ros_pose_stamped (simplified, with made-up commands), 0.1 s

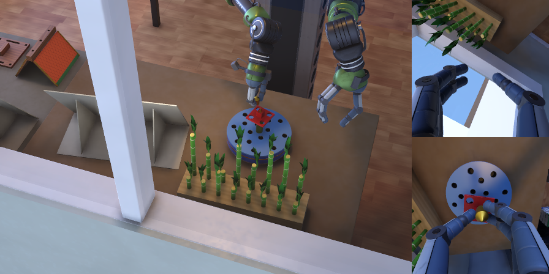R 403 51 195, 1 2 -100, -100 2 -1, 12, tips 0 -15 145, 12 13 147, -12 15 147. L 562 325 380, 55 -12 -83, -34 87 -35, 40, tips 0 29 145, 12 -28 147, -12 -28 147. Base. Camera 1700 464 1602, -59 -27 -76, -39 92 -2
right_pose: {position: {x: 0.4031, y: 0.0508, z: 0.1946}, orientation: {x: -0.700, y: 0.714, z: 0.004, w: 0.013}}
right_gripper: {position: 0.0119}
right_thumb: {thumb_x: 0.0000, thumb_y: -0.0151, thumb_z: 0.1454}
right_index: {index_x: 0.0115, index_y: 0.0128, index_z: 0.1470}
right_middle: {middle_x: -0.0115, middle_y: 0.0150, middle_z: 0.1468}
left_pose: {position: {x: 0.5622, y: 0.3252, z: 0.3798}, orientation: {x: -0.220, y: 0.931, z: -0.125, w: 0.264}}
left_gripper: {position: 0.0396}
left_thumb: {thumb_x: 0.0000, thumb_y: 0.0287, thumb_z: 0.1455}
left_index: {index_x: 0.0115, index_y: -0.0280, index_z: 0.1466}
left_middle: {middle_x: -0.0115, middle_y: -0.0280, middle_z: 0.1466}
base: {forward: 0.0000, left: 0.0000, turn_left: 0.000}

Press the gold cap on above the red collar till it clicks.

right_pose: {position: {x: 0.4138, y: 0.0697, z: 0.2014}, orientation: {x: -0.702, y: 0.712, z: 0.005, w: 0.011}}
right_gripper: {position: 0.0000}
right_thumb: {thumb_x: 0.0000, thumb_y: -0.0114, thumb_z: 0.1441}
right_index: {index_x: 0.0115, index_y: 0.0108, index_z: 0.1464}
right_middle: {middle_x: -0.0115, middle_y: 0.0110, middle_z: 0.1459}
left_pose: {position: {x: 0.5619, y: 0.3250, z: 0.3800}, orientation: {x: -0.220, y: 0.931, z: -0.124, w: 0.265}}
left_thumb: {thumb_x: 0.0000, thumb_y: 0.0290, thumb_z: 0.1455}
left_index: {index_x: 0.0115, index_y: -0.0272, index_z: 0.1461}
left_middle: {middle_x: -0.0115, middle_y: -0.0272, middle_z: 0.1461}
base: {forward: 0.0001, left: 0.0000, turn_left: 0.000}
